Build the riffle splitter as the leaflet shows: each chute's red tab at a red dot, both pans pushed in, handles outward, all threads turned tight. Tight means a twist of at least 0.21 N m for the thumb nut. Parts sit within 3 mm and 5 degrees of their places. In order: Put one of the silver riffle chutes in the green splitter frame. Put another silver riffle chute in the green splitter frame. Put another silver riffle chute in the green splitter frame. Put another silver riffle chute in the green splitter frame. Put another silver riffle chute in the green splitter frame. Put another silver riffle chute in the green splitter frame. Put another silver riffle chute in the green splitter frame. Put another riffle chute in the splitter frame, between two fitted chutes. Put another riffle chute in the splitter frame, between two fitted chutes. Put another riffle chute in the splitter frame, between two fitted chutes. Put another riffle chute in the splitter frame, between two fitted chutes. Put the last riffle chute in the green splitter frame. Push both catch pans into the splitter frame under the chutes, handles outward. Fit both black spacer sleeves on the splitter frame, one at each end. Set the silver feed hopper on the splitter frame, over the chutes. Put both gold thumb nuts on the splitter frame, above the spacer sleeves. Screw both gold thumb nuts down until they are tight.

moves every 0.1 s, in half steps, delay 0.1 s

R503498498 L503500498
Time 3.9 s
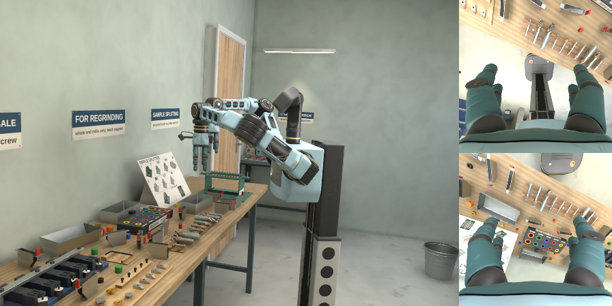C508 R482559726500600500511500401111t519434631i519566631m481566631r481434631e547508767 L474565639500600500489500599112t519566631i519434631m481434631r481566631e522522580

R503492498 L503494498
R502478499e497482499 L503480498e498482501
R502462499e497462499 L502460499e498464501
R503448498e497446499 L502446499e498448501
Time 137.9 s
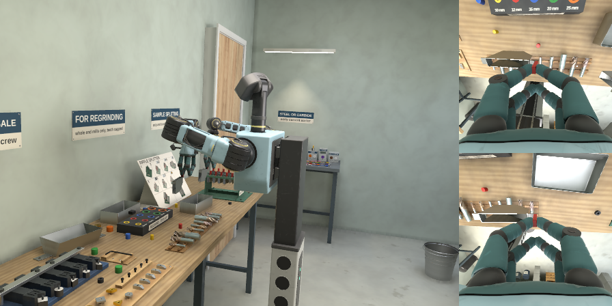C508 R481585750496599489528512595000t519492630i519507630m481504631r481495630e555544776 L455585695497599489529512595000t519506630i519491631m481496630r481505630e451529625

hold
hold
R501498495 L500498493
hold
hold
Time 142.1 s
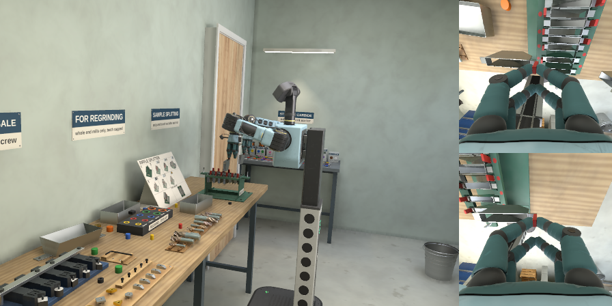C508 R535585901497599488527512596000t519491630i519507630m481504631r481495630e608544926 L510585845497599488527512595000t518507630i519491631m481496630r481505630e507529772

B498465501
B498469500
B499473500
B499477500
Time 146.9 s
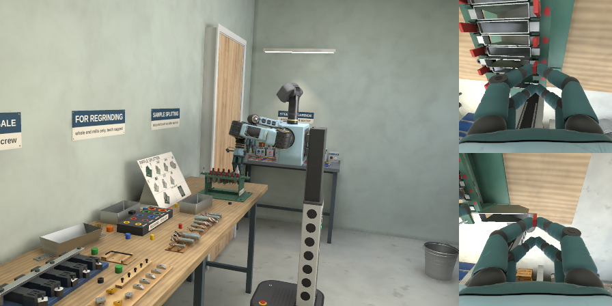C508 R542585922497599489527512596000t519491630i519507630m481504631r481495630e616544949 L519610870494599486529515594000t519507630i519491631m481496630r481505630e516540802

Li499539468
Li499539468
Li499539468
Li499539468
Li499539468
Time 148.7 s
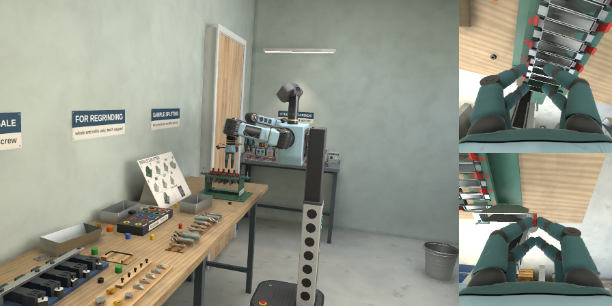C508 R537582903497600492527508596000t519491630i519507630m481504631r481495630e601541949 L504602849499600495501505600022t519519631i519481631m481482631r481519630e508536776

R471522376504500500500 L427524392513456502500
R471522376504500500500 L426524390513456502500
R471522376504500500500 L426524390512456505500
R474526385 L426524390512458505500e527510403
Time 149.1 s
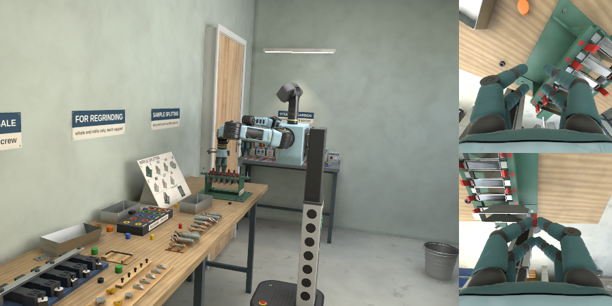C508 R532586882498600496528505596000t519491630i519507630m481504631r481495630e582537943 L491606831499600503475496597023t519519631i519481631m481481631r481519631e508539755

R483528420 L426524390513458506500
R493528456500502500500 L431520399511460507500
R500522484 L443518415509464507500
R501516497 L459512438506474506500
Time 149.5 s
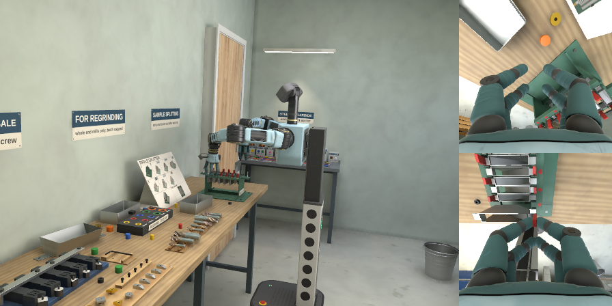C508 R528591867499600498528502596000t519491630i519507630m481504631r481495630e568537935 L478611812494599511452488587023t519519631i519481631m481481631r481519631e513541739

R501508502 L477508465504484502500
hold
hold
hold
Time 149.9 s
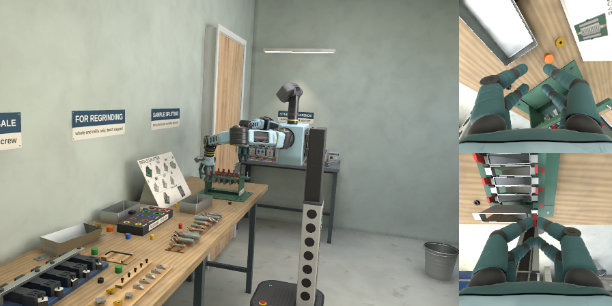C508 R528593866499600498529503596000t519491630i519507630m481504631r481495630e567538934 L472612804491599513442484580023t519519631i519481631m481481631r481519631e516543733

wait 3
R504498502 L504498502
L503498505
hold
hold
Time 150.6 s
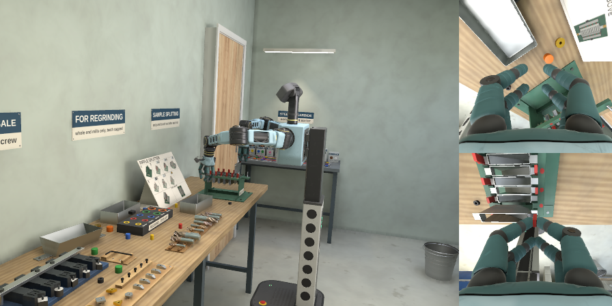C508 R528593867499600497529503596000t519491630i519507630m481504631r481495630e567538934 L472612804491599513442484580023t519519631i519481631m481481631r481519631e516542733

L503498501
R503500501
hold
L503498501
R505500504498500501500
R504502507
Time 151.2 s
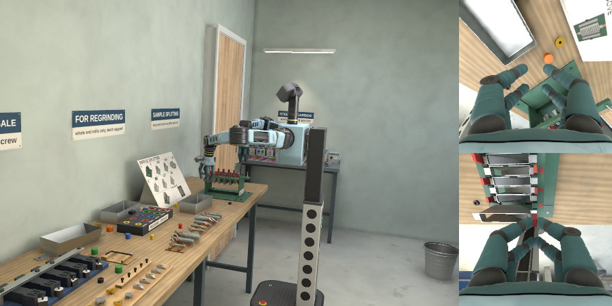C508 R528593867499600497529503596000t519491630i519507630m481504631r481495630e567538935 L472612805491599513442484580023t519519631i519481631m481481631r481519631e516542733

R504504507
R505506504
R503512501
R502520499
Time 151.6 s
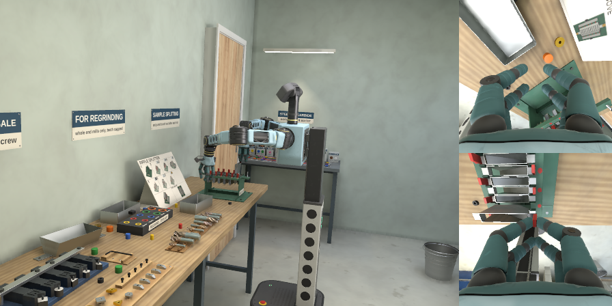C508 R528594868498600497529503596000t519491630i519507630m481504631r481495630e568539935 L472612805491599513442484580023t519519631i519481631m481481631r481519631e516542733

R502530499
R502538499e498510501
R502544496
R501550495
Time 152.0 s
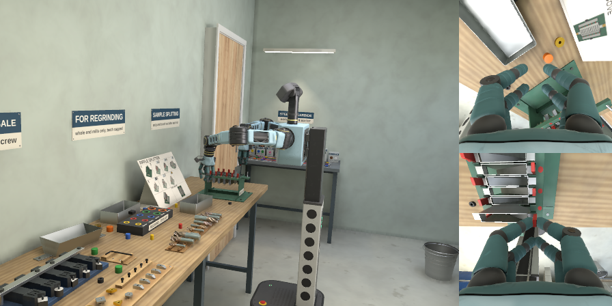C508 R528599868499600497529503596000t519491630i519507630m481504631r481495630e568540935 L472612805491599513442484580023t519519631i519481631m481481631r481519631e516542733

R501552495
R501552497
R503546501
R503534501
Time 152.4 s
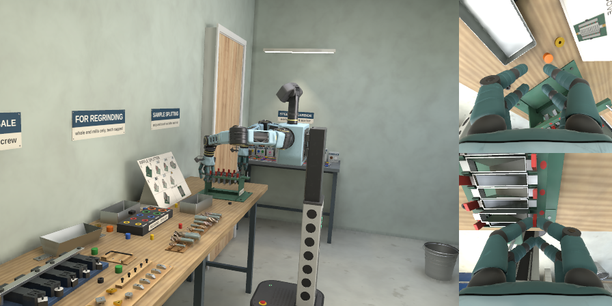C508 R528608867499600497528503596000t519491630i519507630m481504631r481495630e566544935 L472612805491599513442484580023t519519631i519481631m481481631r481519631e516542733

R504520500
hold
hold
hold
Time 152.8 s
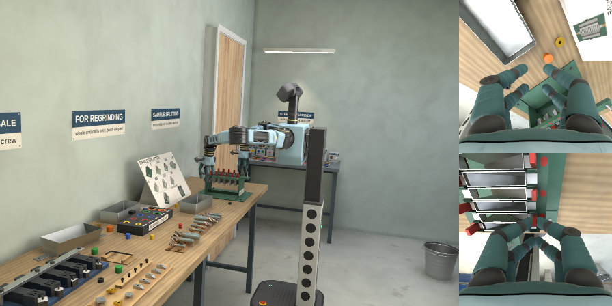C508 R528612867498600497529503596000t519491630i519507630m481504631r481495630e566546934 L472612805491599513442484580023t519519631i519481631m481481631r481519631e516542733

R503498501t500513494i500478487m500479487r500520488 L490502483501494502500t500499500i500503499m500502500r500498500
R503490501t500501499i500498499m500498499r500502499 L476508463503486505500t500494498i500511496m500509497r500491497
R502472499t500498500i500502500m500502500r500498500 L456514433506474506500t500498499i500505498m500504499r500496499
R500452496498496501500t500497500i500504500m500504500r500496500 L441518412510464508500t500493498i500511497m500511497r500490497
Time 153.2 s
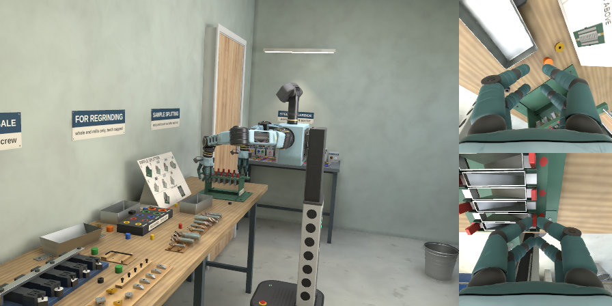C508 R528611867498600497529504596002t519490630i519508631m481505631r481493631e566546935 L469613801489598513438483577014t519516630i519486629m481486630r481514629e516543732

R490434478497482502500t500492500i500510500m500512500r500490500 L432522396511458510500t500503501i500495502m500495502r500504502
R480428458492464502500t500490500i500511500m500512500r500490500 L427524392509456511500m500494502
R468448438488446500500t500495500i500508500 L426524390507456512500
R461476426486436499500 L424524391507456512500r500504501e516510476
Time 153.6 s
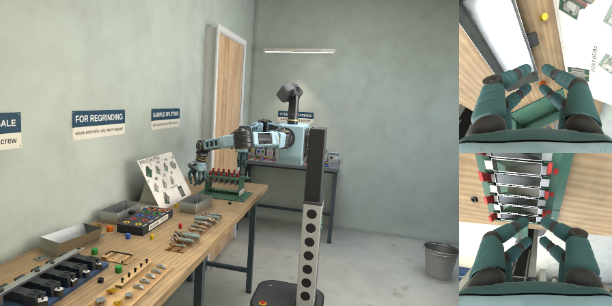C508 R526601863498600494516506599020t519481631i519517631m481516631r481484631e565542933 L457617784480597515423475558017t519517630i519485630m481484630r481515630e521546725

R457498419483430498500i500501500r500498500 L424522391506456515500t500500501e511508484
R456506417483430498500 L428522396506458515500e507506491
R456510417483428498500 L441518412504464514500
R456512417484428496500 L456512433503472510500
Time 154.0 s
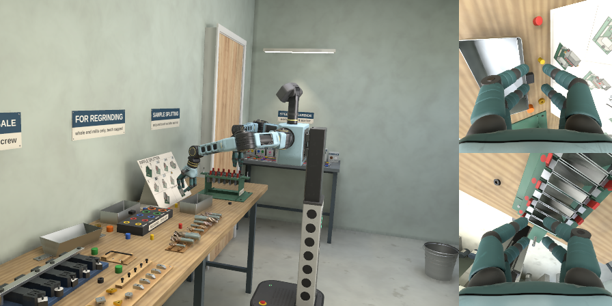C508 R518600849504599485476515596021t519481630i519519631m481519631r481482631e556543924 L444621766470594513413467536020t519518631i519482631m481482631r481518631e524547721

R456514417483428494500 L475506461501482506500
R457518419484430493500
R459530422486430492500
R463546429488430491500
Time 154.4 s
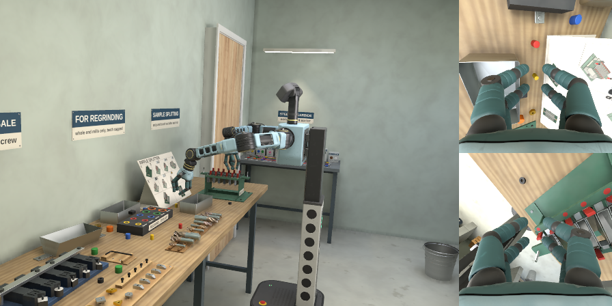C508 R510602834516597481440525576021t519481630i519519631m481519631r481482631e547548910 L439623759466593511411464527019t519518631i519482631m481482631r481518631e524548721

R469574439489432490500
R476594451491436489500
R487594470493452492500
R495580487495468496500
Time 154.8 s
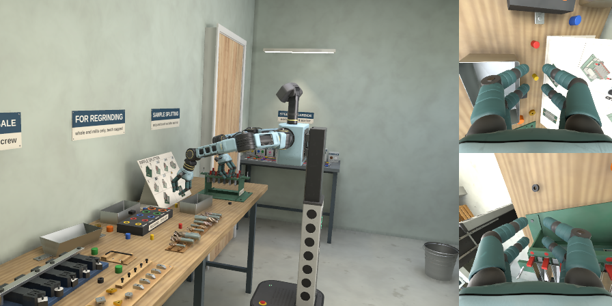C508 R505614824531594484418535545021t519481630i519519631m481519631r481482631e541555890 L439623759465593511411464527019t519518631i519482631m481482631r481518631e524548721

R499550498498484501500
hold
hold
hold
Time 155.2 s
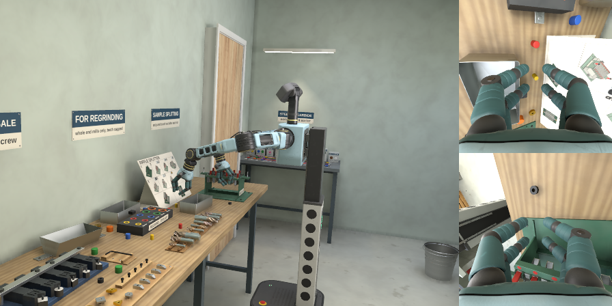C508 R504623823533593486414536536021t519481630i519519631m481519631r481482631e542560882 L439623759465593511411464527019t519518631i519482631m481482631r481518631e524548721

R503500501500500500500
hold
hold
R504498502
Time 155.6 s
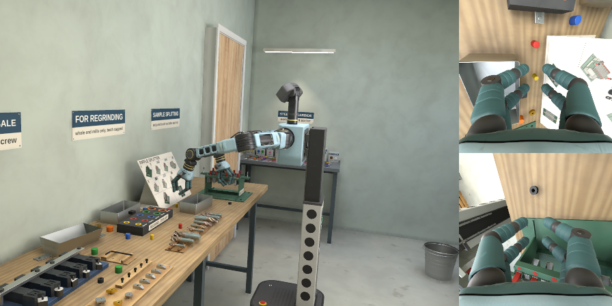C508 R504623823533593486414536536021t519481630i519519631m481519631r481482631e542560882 L439623759465593511411464527019t519518631i519482631m481482631r481518631e524548721

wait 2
B503505500
B508513500
B513523499
B518532499
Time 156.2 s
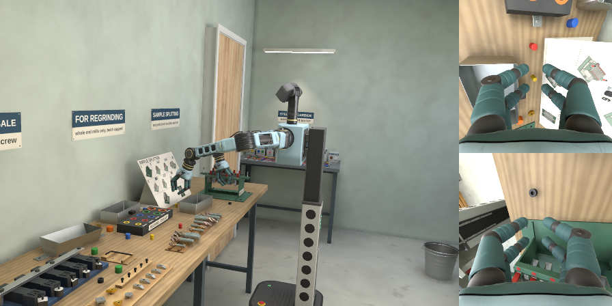C508 R500622820533593486414536536021t519481630i519519631m481519631r481482631e537560878 L435622756465593510411464527019t519518631i519482631m481482631r481518631e520548718

B522540499
L500502496 B526546500
B529551499
B531554499
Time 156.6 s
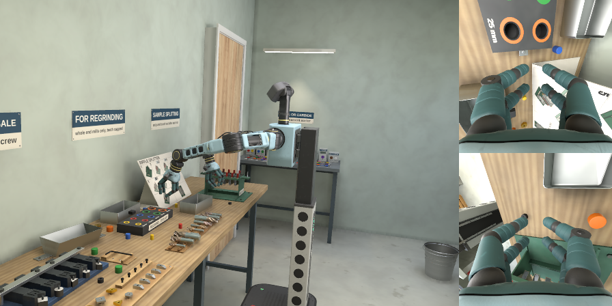C508 R486623806533593486414536536021t519481630i519519631m481519631r481482631e526560867 L421623742465593511411464527019t519518631i519482631m481482631r481518631e509548707

B532556499
B532556499
B531554499
B529551499
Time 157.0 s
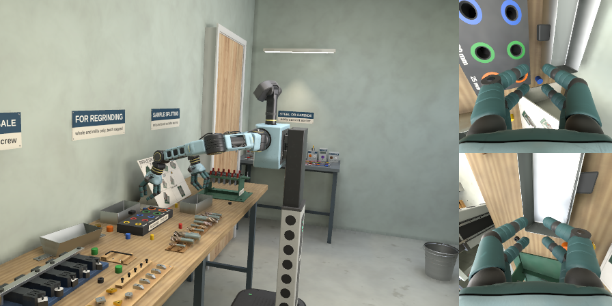C508 R466623787533593486414536536021t519481630i519519631m481519631r481482631e507560849 L400623724466593511411464527019t519518631i519482631m481482631r481518631e488548688

B526546499
B523539499
B518531500
B513523500
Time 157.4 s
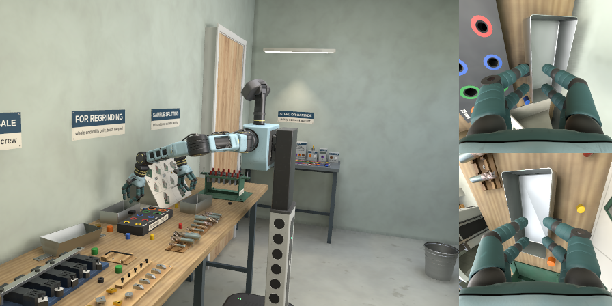C508 R450623773533593486414536537021t519481630i519519631m481519631r481482631e490560834 L384623709466593511411464527019t519518631i519482631m481482631r481518631e471548673

B508514500
hold
hold
hold
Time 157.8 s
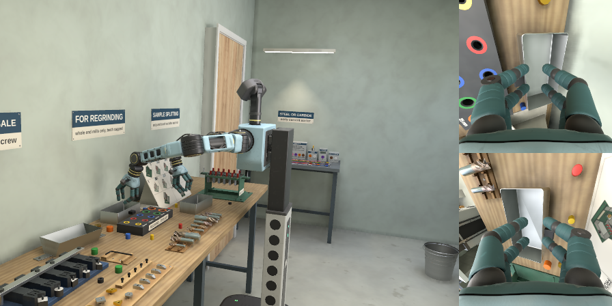C508 R446623769533593486414536537021t519481630i519519631m481519631r481482631e484560829 L380623706466593511411464527019t519518631i519482631m481482631r481518631e466548667

hold
hold
R501518497i500499500m500499500 L501518495
R501534497t500502500i500495499m500495499r500504499 L503534494
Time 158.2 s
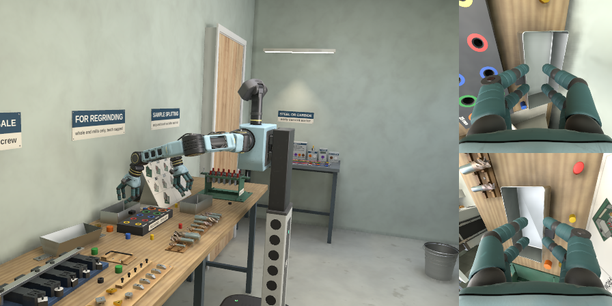C508 R446623769533593486414536537021t519481630i519519631m481519631r481482631e484560828 L381623706466593511411464528019t519518631i519482631m481482631r481518631e466548668

R503546498500498500500t500499500i500499500m500499500r500499500 L506546494500498500500
R503546498t500504499i500493498m500492498r500508498 L506546494
R503532498t500500501i500501501m500502501r500499501 L507532496
Rt500500501i500502501 L505516497
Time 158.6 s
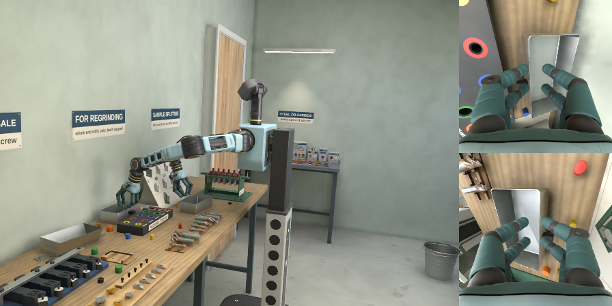C508 R446630768534593486414537536015t519483630i519515630m481514630r481485630e485563825 L381631705466593511411464527019t519518631i519482631m481482631r481518631e465550668

Rm500504501
R505500501
hold
hold
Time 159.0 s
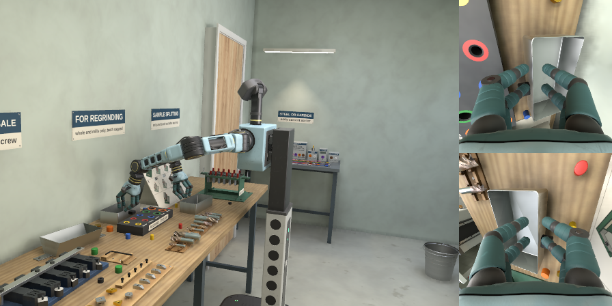C508 R446632768534593486414536536019t519482631i519518631m481518631r481482631e485564825 L381632704466593511411464527019t519518631i519482631m481482631r481518631e465551669

hold
hold
R504498502
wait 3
R505526504t500505500i500495500m500494500r500505500 L504524502t500494500i500504500m500505500r500495500
R505548504 L505546501
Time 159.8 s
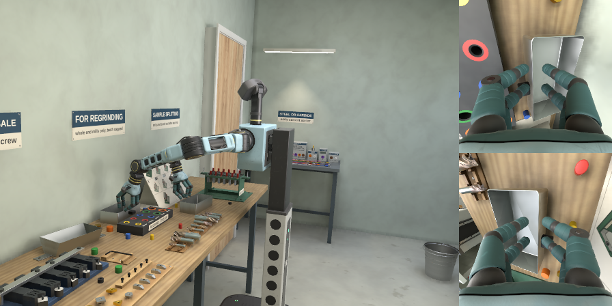C508 R446632768534593486414536536019t519482631i519518631m481518631r481482631e485564825 L381632704466593511411464527019t519518631i519482631m481482631r481518631e465551669

R505546504t500506500i500495500r500505500 L505544501t500494500i500504500r500495500
Rt500506500i500495500m500494500r500505500 Lt500494500i500504500m500505500r500495500
Rt500506500i500495500m500494500r500505500 Lt500494500i500504500m500505500r500495500
Rt500506500i500495500m500494500r500505500 Lt500494499i500504500r500495500
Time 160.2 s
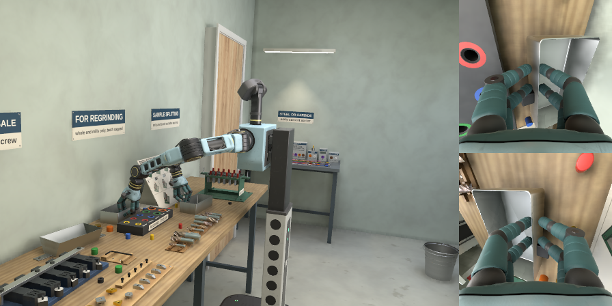C508 R446638769534593486414537536005t519490631i519512631m481511631r481488631e486567823 L381639704466593511411464527006t519510632i519487631m481488631r481512631e464554670

Rt500500499i500495500m500494500r500505500 Lt500500499i500504500m500505500r500495500
Rt500501499i500499499m500498499r500501499 Li500504500m500505500r500495500
Rt500511495i500485493m500484492r500515493 Lt500494498i500506498m500506497r500494497
Rt500521489i500473483m500472482r500528482 Lt500484492i500519489m500519489r500480488
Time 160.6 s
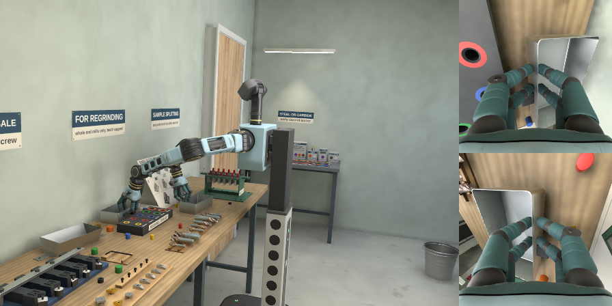C508 R446638769534593486414536536001t519491631i519509631m481508632r481490632e486567823 L381638704466593511411464527002t519509631i519491631m481492632r481509632e464554670

Rt500526484i500465474m500464473r500536473 Lt500476486i500530479m500530478r500468477
Ri500466475r500535474 Lt500475484i500533476m500534475r500466474
R504494502m500466474 L504492502t500476485m500532476
R505486501i500467476 L504486502i500532478m500532477
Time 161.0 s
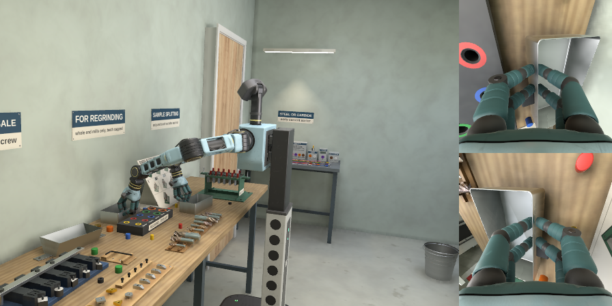C508 R446639769533593486414536536000t519493630i519506630m481506630r481493631e486567823 L381639704466593511410464527000t519506630i519493630m481494630r481507630e464554670

R505466501 L504468502
R505442501500502500500 L504446502
R504408502 L504414502
R505380504500506500500 L504384502
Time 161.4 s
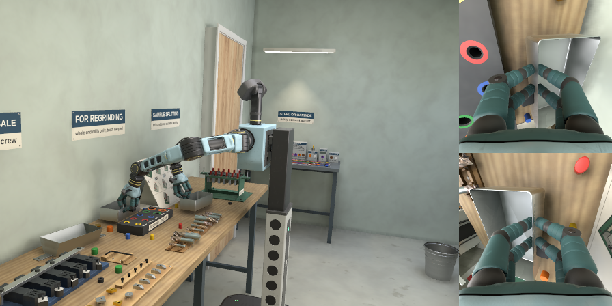C508 R446633768533593486414536536000t519493630i519506630m481506630r481493631e485565825 L381633704466593510410464527000t519506630i519493630m481494630r481507630e465552669

R508362509499508498500 L506366499
R512360521499510498500 L514362496
R522374545501516497500 L534372491
R532392574501524497500 L561390485
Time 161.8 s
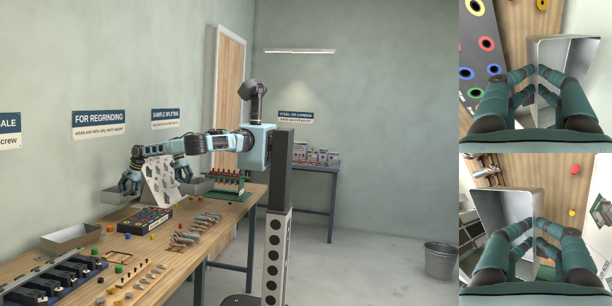C508 R447608771531594484416535541000t519493630i519506630m481506630r481493631e484554836 L383609704466593510411464527000t519506630i519493630m481494630r481507630e470546663

R544422602501530497500 L591424477
R552446620501534497500 L613458480500502500500
R557468629501534497500 L617482510500512500500
R556476632501536497500 L609492547500524500500
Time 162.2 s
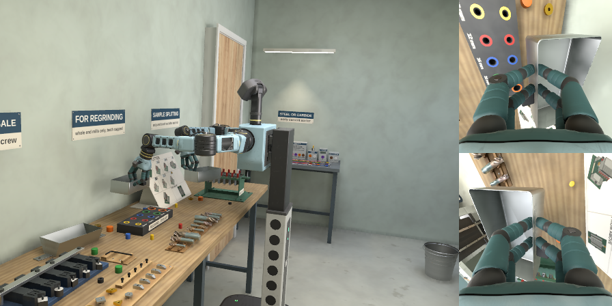C508 R454598787528594479424535554000t519493630i519506630m481506630r481493631e488550853 L397600701465593510411464527000t519506630i519493630m481494630r481507630e480546656

R556482634501536497500 L594496581502536499500
R552484627500534496500 L579498595502538499500
R538488592500524496500 L554498575502530499500
R521494548
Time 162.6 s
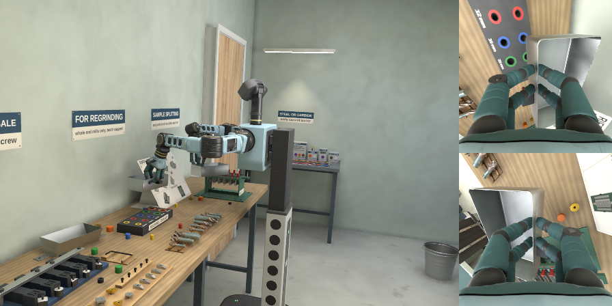C508 R462594808523594473436535569000t519493630i519506630m481506630r481493631e503550874 L412600713468593516418464544000t519506630i519493630m481494630r481507630e486547652

L513498513
hold
hold
hold
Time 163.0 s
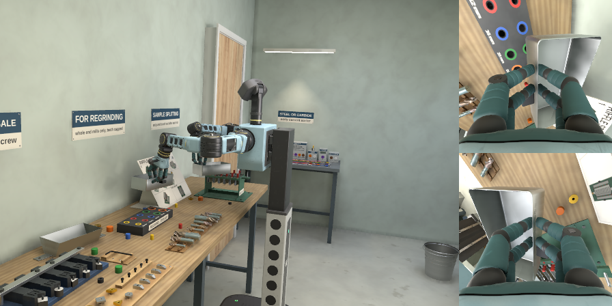C508 R463594812523593473439536571000t519494630i519506630m481506630r481493631e507550879 L414600716469593518420464547000t519506630i519493630m481494630r481507630e486547652

L504496502503500501500
R505498504
R505498504
hold
